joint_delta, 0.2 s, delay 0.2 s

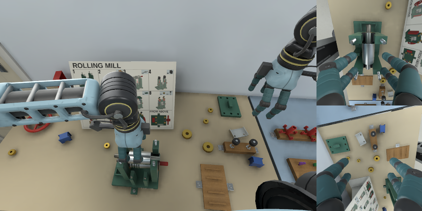R joints 106 99 -90 126 -83 104 58, 332 -400 1129, 0 0 -100, -87 50 0, 83, tips 19 -50 131, 19 50 131, -19 50 131, -19 -50 131. L joints 92 19 -92 117 -90 86 78, 326 -12 1054, 0 -2 -100, 94 -34 1, 51, tips 19 34 131, 19 -34 131, -19 -34 131, -19 33 131. Torso joints 791. Base. Camera 126 -24 1484, 60 -17 -78, -28 -96 0

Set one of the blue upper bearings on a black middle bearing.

R500500500500500500500501t500500500i500500500m500500500r500500500 L524677535485544547389468t500483497i500523495m500522495r500478495 B500500500
